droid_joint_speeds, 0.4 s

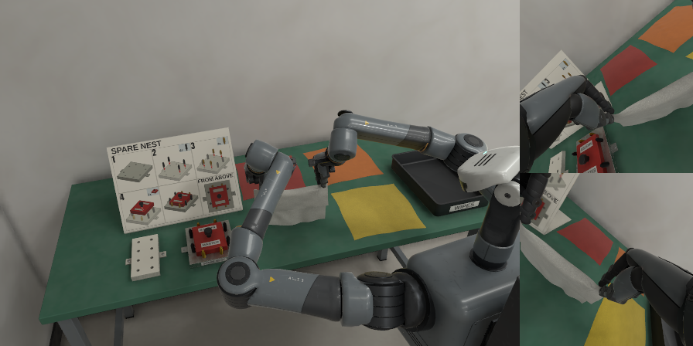R joints 98 28 -63 75 -118 92 -110, 586 99 998, 0 -1 -100, 99 -11 0, 0, tips 15 38 124, 24 51 125, 6 45 65, -13 42 58. L joints 56 78 -37 108 73 -75 37, 627 292 997, 0 0 -100, -100 9 0, 0, tips 16 -37 124, 24 -51 125, 6 -44 66, -13 -42 58. Torso joints 519. Base. Camera -350 589 1778, 78 -24 -58, -33 -94 -6

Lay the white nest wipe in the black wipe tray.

[0.03, 0.01, 0.02, -0.02, 0.02, 0.02, -0.03, 1.00, 0.000, 0.000, 0.000, 0.000, 0.000, 0.000, 0.000, 0.000, 0.000, 0.000, 0.000, 0.000, 0.05, -0.02, 0.01, -0.02, 0.02, -0.04, -0.01, 1.00, 0.000, 0.000, 0.000, 0.000, 0.000, 0.000, 0.000, 0.000, 0.000, 0.000, 0.000, 0.000, 0.000, 0.000, 0.000, 0.000]
